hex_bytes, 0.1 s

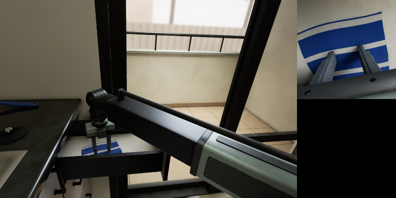R -182 530 558, 0 100 0, 92 0 40, 46. Camera 1236, 2 43 90, 100 -5 0

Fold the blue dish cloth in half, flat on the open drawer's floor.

8008018008187FD800AB6
